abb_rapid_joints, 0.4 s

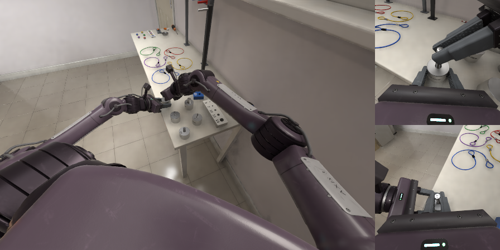R joints 73 -16 -76 49 -42 -11 68, 551 338 81, 26 72 -65, 94 -34 0, 12. L joints -18 58 8 110 -31 -10 -122, 546 341 18, 79 -31 -53, -37 -93 0, 50. Torso joints 633. Camera 122 31 533, 52 22 -82, 38 -92 0
T_ROB_R: MoveAbsJ [73.1,-16.4,-76.4,49.4,-42.2,-11.2,67.6], vmax, fine, tool0;
T_ROB_R: g_MoveTo 12.1;
T_ROB_L: MoveAbsJ [-18.4,58.4,8.4,109.9,-31.2,-9.7,-122.3], vmax, fine, tool0;
T_ROB_L: g_MoveTo 49.8;
Set_torso [633.3];

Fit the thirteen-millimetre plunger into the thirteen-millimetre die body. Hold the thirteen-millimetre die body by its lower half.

T_ROB_R: MoveAbsJ [71.2,-16.6,-77.6,48.1,-40.2,-10.8,65.9], vmax, fine, tool0;
T_ROB_R: g_MoveTo 0.0;
T_ROB_L: MoveAbsJ [-18.4,58.4,8.4,109.9,-31.3,-9.7,-122.2], vmax, fine, tool0;
T_ROB_L: g_MoveTo 39.8;
